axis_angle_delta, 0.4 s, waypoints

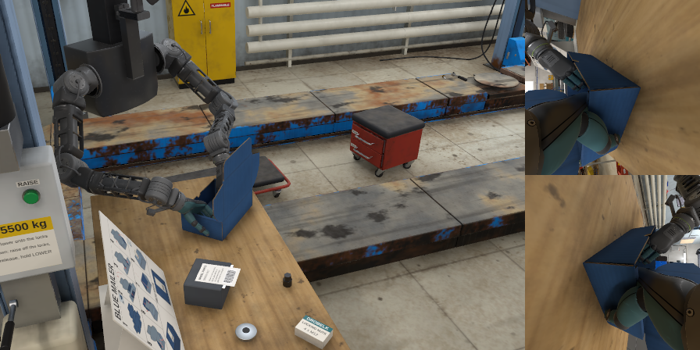R 674 -261 845, 72 -1 -69, -18 96 -20, 4, tips 17 40 123, 21 60 125, 4 59 124, -13 56 121. L 629 -32 844, 66 29 -69, -18 96 23, 4, tips 17 -40 123, 21 -60 125, 4 -59 123, -13 -55 120. Base. Camera 1614 -1296 1879, -49 71 -51, 82 57 1

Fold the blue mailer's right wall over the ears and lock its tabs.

right position: 1.8 -2.6 -0.1; rotation: 0.00 0.00 -1.00 1.5; gripper: 0.0; thumb: 0.1 2.2 -1.0; index: -0.1 -1.5 -0.5; middle: 0.1 -0.6 -0.2; ring: 0.0 -0.2 -0.1
left position: 2.6 -2.2 -0.3; rotation: 0.05 -0.27 -0.96 2.6; gripper: 0.0; thumb: 0.1 -2.2 -1.1; index: -0.1 1.6 -0.6; middle: 0.0 0.3 -0.1; ring: 0.0 0.1 0.0
base: 0.0 0.0 0.0
